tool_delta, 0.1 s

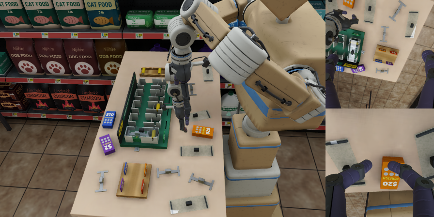R 47 979 815, 17 98 -5, 23 1 97, 24, tips 0 -20 146, 0 20 147. L 24 640 661, 0 100 0, 19 0 -98, 126, tips 0 75 146, 0 -74 147. Base. Camera 1051, -4 72 69, 100 6 0

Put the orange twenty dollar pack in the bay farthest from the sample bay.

R497502501500500500503t500494500i500505500 L500500500 B500500500
